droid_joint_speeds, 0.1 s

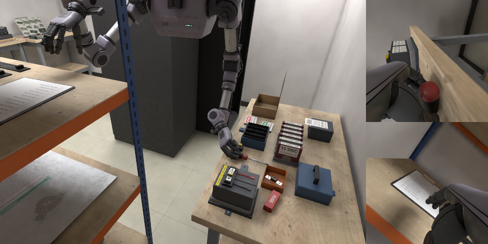R joints 38 23 123 -155 106 -170, 536 -224 543, 26 -1 -97, 97 5 26, 96, tips 15 -12 123, 26 105 124, 5 106 125, -16 106 122, -40 102 103. L joints -32 3 71 -105 -41 71, 208 373 19, 3 82 -58, -100 3 0, 34, tips 15 -22 124, 23 -71 125, 5 -72 125, -11 -40 66, -27 -38 59. Torso joints 749. Base. Camera 1144 476 755, -79 -33 -52, -39 92 0

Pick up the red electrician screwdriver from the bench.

[0.00, 0.00, 0.00, 0.00, 0.00, 0.00, 0.00, 0.000, 0.000, 0.000, 0.000, 0.000, 0.000, 0.000, 0.000, 0.000, 0.000, 0.000, 0.000, 0.000, 0.000, 0.000, 0.00, 0.00, 0.00, 0.00, 0.00, 0.00, 0.71, 0.000, 0.000, 0.000, 0.000, 0.000, 0.000, 0.000, 0.010, 0.000, 0.000, 0.000, 0.000, 0.000, 0.000, 0.000, 0.000, 0.000, 0.000, 0.00]
